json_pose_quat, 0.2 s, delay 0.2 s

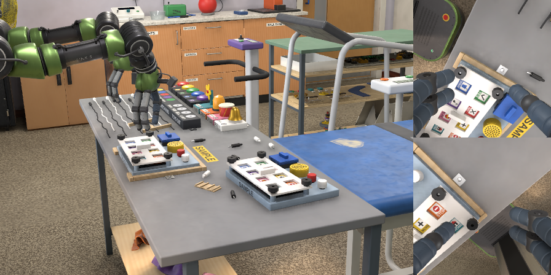R 491 -164 974, -5 -6 -100, -59 -80 8, 60, tips 0 -39 145, 12 38 146, -12 37 147. L 491 168 973, -8 -3 -100, 90 42 -9, 60, tips 0 39 145, 12 -38 147, -12 -38 147. Base. Camera 196 -1605 1387, 29 91 -30, 95 -31 -3
{"right": {"position": [0.491, -0.164, 0.974], "rotation": [0.038, 0.949, -0.314, -0.015], "gripper": 0.060, "thumb": [0.000, -0.039, 0.145], "index": [0.012, 0.038, 0.146], "middle": [-0.012, 0.037, 0.147]}, "left": {"position": [0.491, 0.168, 0.973], "rotation": [0.026, -0.537, -0.842, 0.035], "gripper": 0.060, "thumb": [0.000, 0.039, 0.145], "index": [0.012, -0.038, 0.147], "middle": [-0.012, -0.038, 0.147]}, "base": [0.000, 0.000, 0.000]}

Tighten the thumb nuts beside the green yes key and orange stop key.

{"done": true}
